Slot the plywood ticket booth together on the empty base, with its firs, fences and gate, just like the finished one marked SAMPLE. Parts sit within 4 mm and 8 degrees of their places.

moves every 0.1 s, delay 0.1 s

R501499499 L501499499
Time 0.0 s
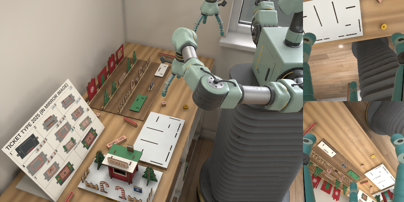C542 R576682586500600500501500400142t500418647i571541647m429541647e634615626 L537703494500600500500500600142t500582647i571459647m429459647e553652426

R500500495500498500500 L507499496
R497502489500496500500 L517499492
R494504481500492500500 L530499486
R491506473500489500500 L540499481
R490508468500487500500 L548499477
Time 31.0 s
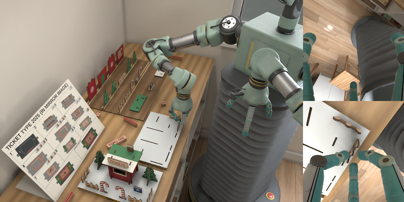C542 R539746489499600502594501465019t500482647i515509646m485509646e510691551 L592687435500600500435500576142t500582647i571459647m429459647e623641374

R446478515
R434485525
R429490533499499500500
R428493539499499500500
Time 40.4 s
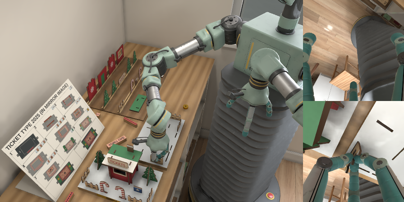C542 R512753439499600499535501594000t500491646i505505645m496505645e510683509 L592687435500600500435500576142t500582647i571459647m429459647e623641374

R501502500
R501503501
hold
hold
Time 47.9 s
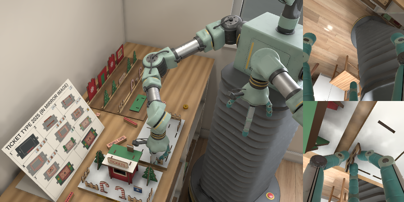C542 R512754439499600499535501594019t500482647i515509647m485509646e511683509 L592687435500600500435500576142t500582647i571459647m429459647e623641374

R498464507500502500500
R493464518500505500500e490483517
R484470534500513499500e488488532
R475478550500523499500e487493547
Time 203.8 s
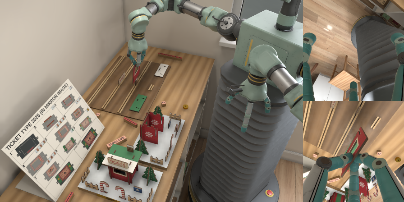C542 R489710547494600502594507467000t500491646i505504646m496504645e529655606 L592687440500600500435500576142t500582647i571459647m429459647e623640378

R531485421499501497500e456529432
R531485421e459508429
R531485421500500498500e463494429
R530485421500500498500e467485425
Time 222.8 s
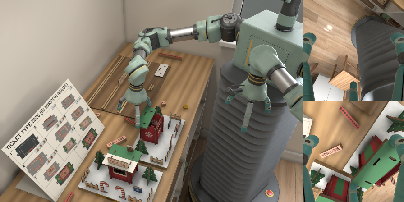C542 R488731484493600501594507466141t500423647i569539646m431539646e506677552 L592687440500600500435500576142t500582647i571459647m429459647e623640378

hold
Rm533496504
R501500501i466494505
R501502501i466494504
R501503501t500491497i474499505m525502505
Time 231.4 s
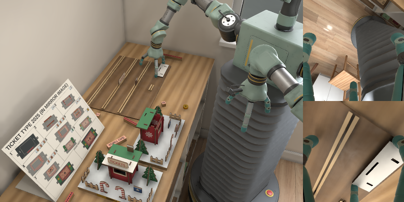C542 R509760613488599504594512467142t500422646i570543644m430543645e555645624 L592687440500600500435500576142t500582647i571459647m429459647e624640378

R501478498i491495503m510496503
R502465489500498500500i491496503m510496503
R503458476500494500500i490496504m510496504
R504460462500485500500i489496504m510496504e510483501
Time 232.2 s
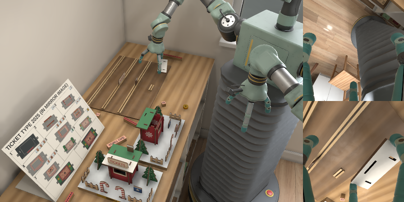C542 R510743596488599501599512495142t500422647i570539646m431539646e560636624 L592687440500600500435500576142t500582647i571459647m429459647e624640378

R505484444499463500500m513497503
R506485445499463500500i486498503
R506486445499463500500m513498503
R507487445500463500500i485498503m514498503
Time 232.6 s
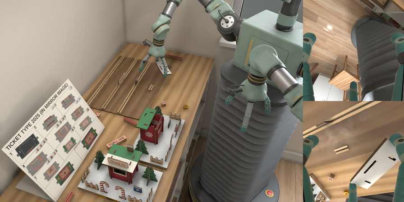C542 R511738578488599496592512536141t500423647i570539646m431538646e555635622 L592687440500600500435500576142t500582647i571459647m429459647e623640378

R507487445500463500500i485498503
R507488445500463500500i484498503m515499503
R507488444500463500500i484498504
R508488444500463499500i484498504m516499504
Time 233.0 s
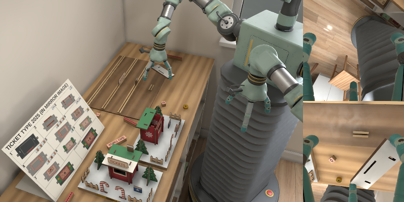C542 R512734560491599492569512571141t500422647i569538646m430538646e548638618 L592687440500600500435500576142t500582647i571459647m429459647e623640378

R508487445500463500500i483498504m517498504
R508487445499463500500m517498504
R508487445499463500500i482498504m518498504
R509488445500463500500
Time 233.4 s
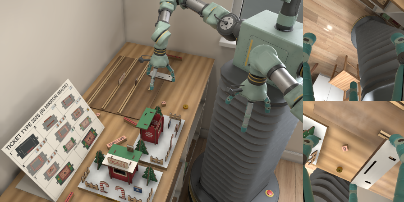C542 R514731542495599489534512593142t500422646i569539646m430539646e537647613 L592687440500600500435500576142t500582647i571459647m429459647e623640378

R509488445500463500500i481498504m519497504
R510487444500463500500e463549456
R510487444500463500500e463542449
R510487444500463500500i480498504m520497504
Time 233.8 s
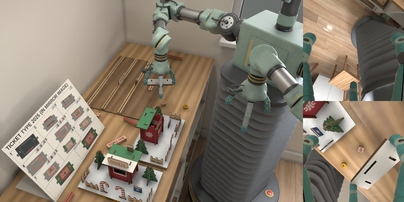C542 R517727524501599488493512599142t500422646i569539646m431539646e526663602 L592687440500600500435500576142t500582647i571459647m429459647e623640378

R510487445500463500500
R510488445500463500500i479498504m521497504
R510488445500462500500
R511489445500462500500m522496505
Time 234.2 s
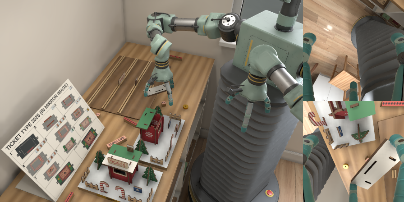C542 R520723505506599489453512587142t500422646i569539646m431539646e514673584 L592687440500600500435500576142t500582647i571459647m429459647e623640378

R511490445500463500500i478497504
R512491445500463500500m523496505
R512493445500464500500
R512497446500468500500i477497504m524496504
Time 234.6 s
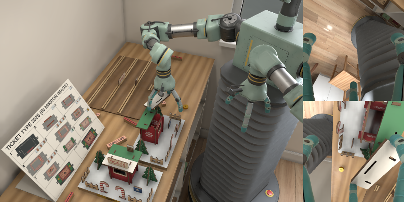C542 R523721487510599493421512560142t500422646i569539646m431539646e507674562 L592687440500600500435500576142t500582647i571459647m429459647e623640378

R512503449499474500500
R510511462499483500500m525496504
R507517476499491501500i476497504
R503518490
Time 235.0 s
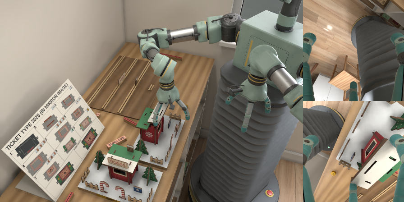C542 R526722472512599496407512535141t500422646i569539646m431539646e504673543 L592687439500600500435500576142t500582647i571459647m429459647e623640379

R502514497i475496504m525496504
R501508500i474496504
R501503500500500500500m526496504
Ri473496505
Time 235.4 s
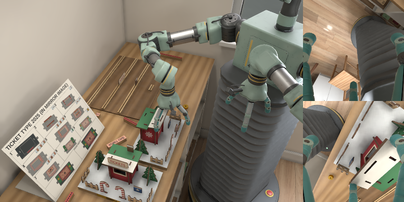C542 R526727470511599496407512534141t500422646i569539646m431539646e505676541 L592687440500600500435500576142t500582647i571459647m429459647e623640379

hold
Rm527496505
Ri472496505
hold
Ri471495505m528496504
hold
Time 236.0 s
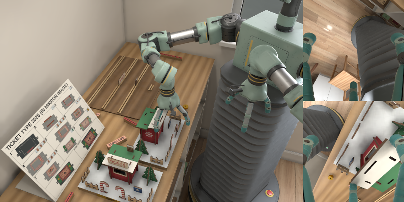C542 R526727470511599496407512534141t500422646i569539646m431539646e505676540 L592687440500600500435500576142t500582647i571459647m429459647e623640378

Rm529495504
Ri470495504
Ri470495505
Ri469495505m530496504
hold
Ri468495505
R501500501501500503500
R500502501501500506500m531495504
R500504500502500506500i467495504
R500505499
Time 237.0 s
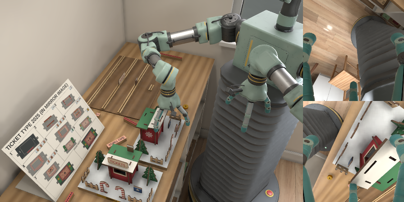C542 R526728470508600497406508534141t500422647i569539646m431539646e505676540 L592687440500600500435500576142t500582647i571459647m429459647e623640378

R500504499501500502500m532495504
R500503499i466494504
R501502501
Ri465494504m533495504
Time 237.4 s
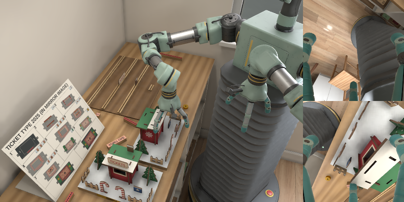C542 R525730470505600498406506534141t500422647i569539646m431539646e505676539 L592687439500600500435500576142t500582647i571459647m429459647e623640378

R502500503
R502499503
R502499504i464494504m534495504
hold
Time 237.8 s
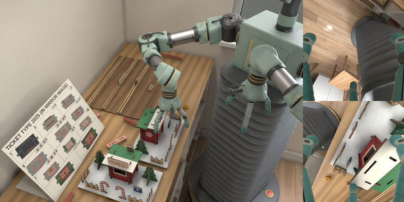C542 R526730470505600498406506534141t500423647i569539646m431539646e505676539 L592687440500600500435500576142t500582647i571459647m429459647e623640379

hold
R501500499i463494504m535495504
hold
R501501498
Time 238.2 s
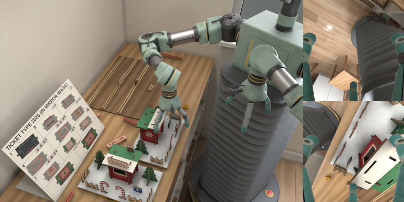C542 R526730471505600498406506534141t500423647i569539646m431539646e505677540 L592687439500600500435500576142t500582647i571459647m429459647e623640378

Ri462494504m536495504
hold
hold
R501501500
R501504500t500495500i465496506m533497506
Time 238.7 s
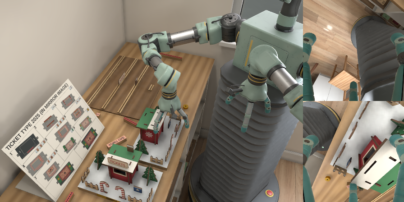C542 R526731470505600498406506534141t500423647i569539646m431539646e505677539 L592687440500600500435500576142t500582647i571459647m429459647e623640378

R501505500t500488496i474501505m524502504
R501504500i476502504m523503504
R501502500t500493496i478502503m521503503
Ri480501503m519502503
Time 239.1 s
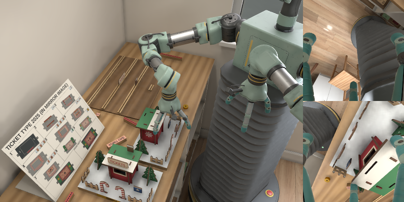C542 R526733470506600498406506534142t500413644i569542646m430542646e505678539 L592687440500600500435500576142t500582647i571459647m429459647e623640378

Ri482501503m518501503
Ri484501503m516501503
Ri486501503m515501503
Ri487501502m513501503
Ri489501502m512501503
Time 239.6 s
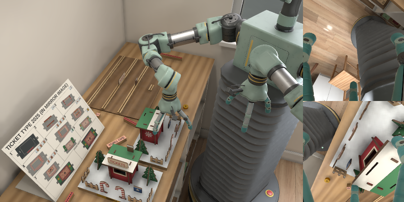C542 R526733470505600498406505534142t500410642i569544646m430545645e505678539 L592687439500600500435500576142t500582647i571459647m429459647e623640378

Ri491502502m510501503
Ri492502502m509501502
Ri494502501m508501502
Ri495502501m506501501
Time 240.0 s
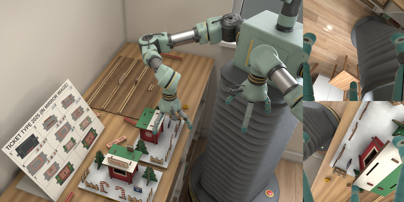C542 R526733470505600498406505534142t500410642i570545645m430546645e505678539 L592687439500600500435500576142t500582647i571459647m429459647e623640378

Ri496501501m505501501
Ri497501501m503501501
Ri498501501m502501501
Ri499501500m501501500
Ri500501500m500501500
Ri501500499m499500499
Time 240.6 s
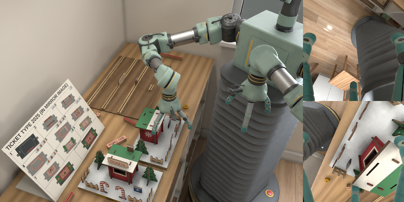C542 R526733470505600498406506534142t500410642i571547644m429547644e505678539 L592687439500600500435500576142t500582647i571459647m429459647e623640378

Ri502500499m498500499
R501499501i505498499m496498499
Ri505498499m495498499
Ri504498499m495499499
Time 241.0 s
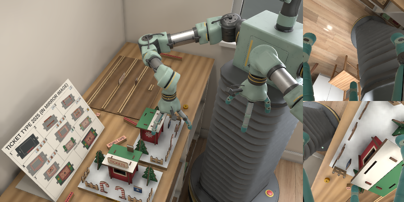C542 R525733470505600498406506534142t500410642i575546643m426546643e505678539 L592687440500600500435500576142t500582647i571459647m429459647e623640378

hold
hold
R501493501
R500486502t500506503i496498502m506496503e499497501
R497477510500503500500t500513505i490494504m512492504
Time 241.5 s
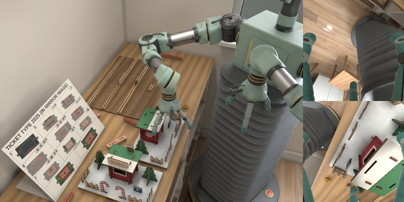C542 R525733470505600498406506534142t500410642i577545642m422545642e505678539 L592687440500600500435500576142t500582647i571459647m429459647e623640379

R493473520500508500500i490494504m511493504
R489475532500520501500m508495502
R486482541500531501500i490494501m511494501
R484489546500539501500t500502500i489494500m511494500
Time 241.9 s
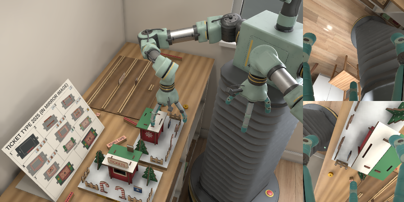C542 R523725477505600497411505545137t500423647i567539646m435538647e504675545 L592687439500600500435500576142t500582647i571459647m429459647e623640378

R483494547501542500500t500505500i489494500m510494500
R483497547501543500500t500510500i490494500m510494500
R484499546501543500500t500510500i489494500m510494500
R484501546501543501500t500509500i489494500m510494500
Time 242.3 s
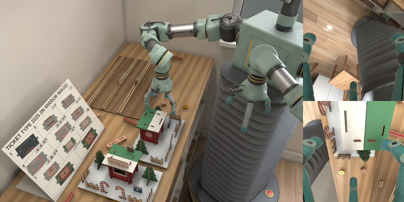C542 R517723492503600496441505581111t500431647i553531647m448530647e506674561 L592687440500600500435500576142t500582647i571459647m429459647e623640378

R484502546501543501500t500509500i490494500m510494500
R483503546502543501500t500509500i490494500m510494500
R483503547501543500500t500509500i490494500m510494500
R483504546501543500500t500510500i490494500m511494500
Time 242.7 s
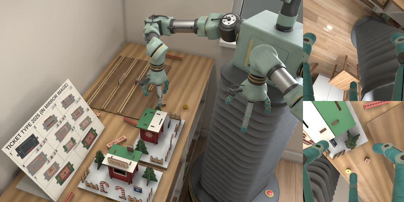C542 R511724507500600496486504599084t500442647i540523647m460523647e512673578 L592687440500600500435500576142t500582647i571459647m429459647e623640378

R484504546501543500500t500510500i490494500m511494500
R484504546501542500500t500510500i490494500m511494500
R484503546501542500500t500512500i489494500m511494500
R483503546501543500500t500512500i489494500m511494500
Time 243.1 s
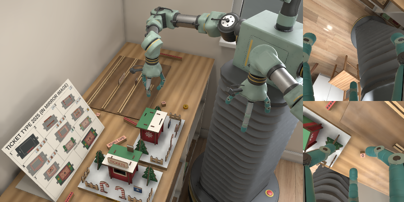C542 R506726523499600497534503594056t500455647i528516647m473515647e519670592 L592687440500600500435500576142t500582647i571459647m429459647e623640378

R483503546501543500500t500512500i489494500m510494500
R483504546501543500500t500513500i495497500m505497500
R483505547501543500500t500513500i495497500m503498500
R484505546501543500500t500513500
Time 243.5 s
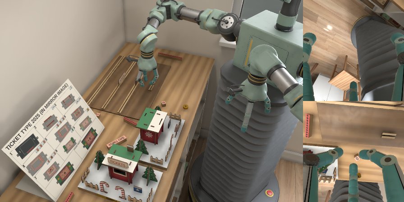C542 R500728538499600499574502567030t500471647i518510647m483510647e526662603 L592687440500600500435500576142t500582647i571459647m429459647e623640378

R483506547501543499500t500508497i488493495m512493495
R484507546500543499500t500503500i499499500m501500500
R483510547500543499500t500501500
R483513546500543500500t500501501
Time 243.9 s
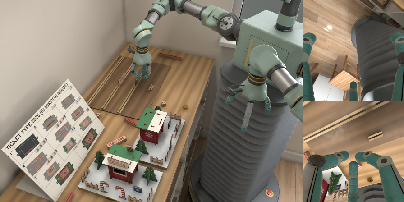C542 R494730553499600499597501524015t500481646i512507645m488507645e532653609 L592687440500600500435500576142t500582647i571459647m429459647e623640378

R483516546501542500500
R484523544501536500500i501501500
R486529540500528500500
R491531529500518500500
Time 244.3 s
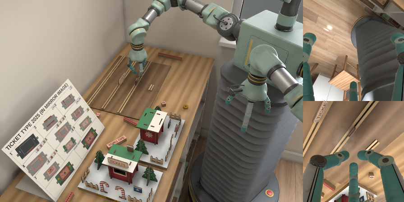C542 R488737568500600500598500479019t500482646i515509647m485509647e536649612 L592687440500600500435500576142t500582647i571459647m429459647e623640378

R495527518
R499520507
R500514503
R501508500
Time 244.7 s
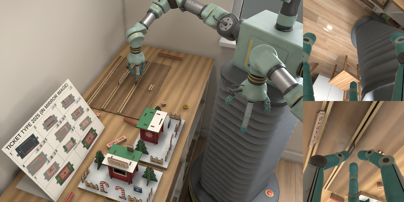C542 R486746574500600500595500467020t500482646i516509647m485509647e535651611 L592687440500600500435500576142t500582647i571459647m429459647e623640378

hold
hold
hold
R501501500
R501505500
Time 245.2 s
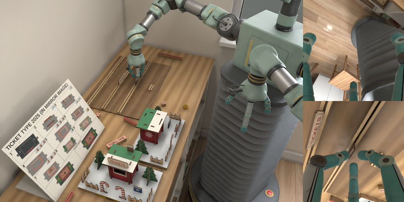C542 R486748574500600500595500467020t500482646i516509647m485509647e534652611 L592687440500600500435500576142t500582647i571459647m429459647e623640378

R501511500
R501515500t500504500i496498500m504497500
R501515500t500505500m505497500
R501512500t500505500i496497500m505497500
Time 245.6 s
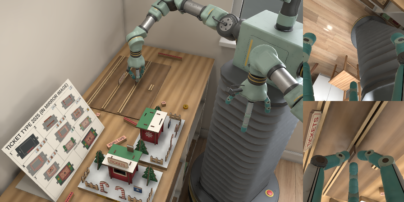C542 R486752574500600500595500468016t500484647i514508647m486508647e534654610 L592687440500600500435500576142t500582647i571459647m429459647e623640378

R501506500t500505500i495497500m505497500
R501502500t500505500i495497500m505497500
Rt500499500i495497500m505497500
Rt500499499i495496499m500499499
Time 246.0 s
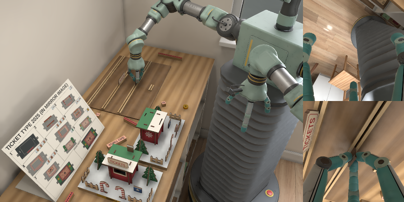C542 R486754574500600500595500468006t500489647i509506647m492506648e533655610 L592687440500600500435500576142t500582647i571459647m429459647e623640378

R501499500t500508496i492495495m508494494
Rt500523488i478487483m523486482
Rt500532478i468481467m535480466
Rt500534474i464478460m538477459
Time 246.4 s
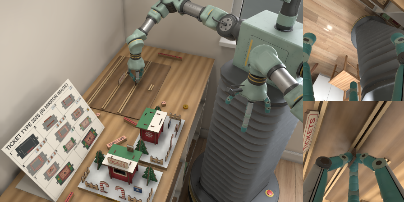C542 R486754574500600500595500468000t500490646i505505646m494504646e533656610 L592687440500600500435500576142t500582647i571459647m429459647e623640378

R501493500t500532476i465478461
R501483500m536477460
R502470494
R504458483
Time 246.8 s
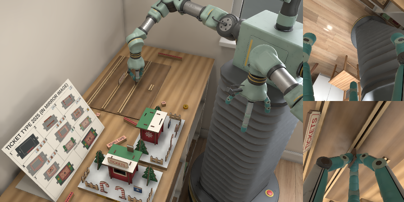C542 R485752574500600500595500468000t500491646i505504645m495504645e533655610 L592687440500600500435500576142t500582647i571459647m429459647e623640378

R507454467
R510454450
R512459437
R513464429
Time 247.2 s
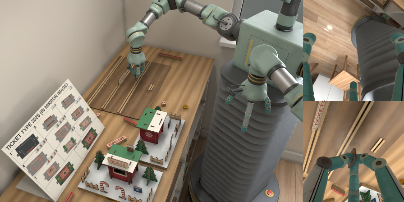C542 R487738563500600500595500468000t500491646i505504645m495504645e534652610 L592687440500600500435500576142t500582647i571459647m429459647e624640378

R514468426500501500500
R514471424
R515472424
R515474423e463534443
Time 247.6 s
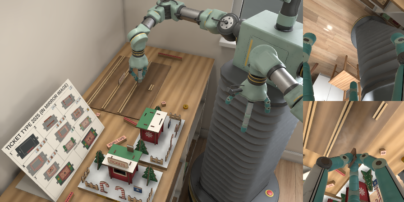C542 R491728539500600500594500467000t500491646i505504645m495504645e526662603 L592687440500600500435500576142t500582647i571459647m429459647e623640378

R515474423
R515476422
R515477422
R515480422
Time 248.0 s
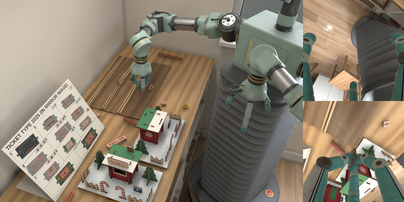C542 R495720514500600500594500467000t500491646i505504645m495504645e514672584 L592687440500600500435500576142t500582647i571459647m429459647e623640378

R514485426e477498427
R513492434e483495433
R511502449e490497451
R508511469e496503470
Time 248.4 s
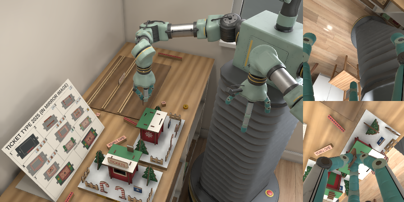C542 R499716490500600500594500467000t500491646i505504645m495504645e506672561 L592687439500600500435500576142t500582647i571459647m429459647e623640378

R505516485e499505484
R502515496e501508495
R501510499
hold
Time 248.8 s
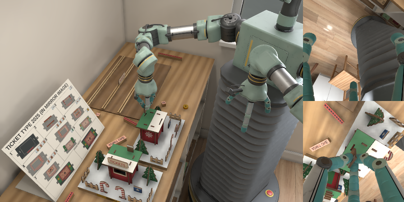C542 R500721484500600500594500467000t500491646i505504645m495504645e505673553 L592687440500600500435500576142t500582647i571459647m429459647e623640378

hold
hold
hold
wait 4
R501501501501500500500
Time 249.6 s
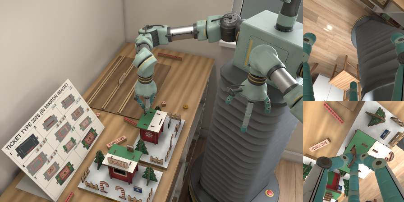C542 R500722484500600500594500467000t500491646i505504645m495504645e505674553 L592687440500600500435500576142t500582647i571459647m429459647e623640378

R502503501502500500500
R502505501
R502505501
R501506501
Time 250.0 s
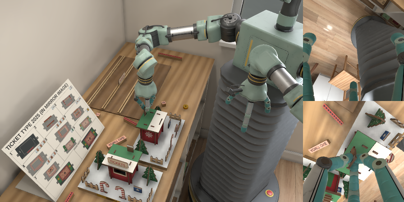C542 R500723484500600501594500467000t500491646i505504645m495504645e505675553 L592687440500600500435500576142t500582647i571459647m429459647e623640378

R501506501
R501504500
hold
hold
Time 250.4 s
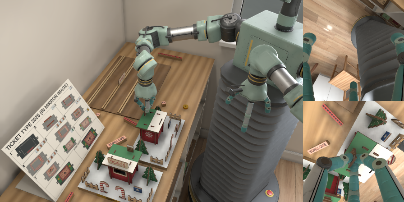C542 R500725484500600501594500467000t500491646i505504645m495504645e505676553 L592687440500600500435500576142t500582647i571459647m429459647e623640378

R501501500
hold
hold
R502500500
R502502500t500525483i471482473m530482472
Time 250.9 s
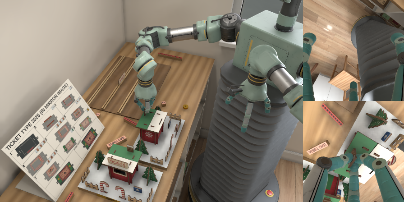C542 R500726484500600501594500467000t500491646i505504645m495504645e505676553 L592687440500600500435500576142t500582647i571459647m429459647e623640378

R501503500t500509496i489493493m512493493
R501502500t500499500i501500500m499500500
Rt500498500i501501500m498501500
Rt500497499i502501499m498501499
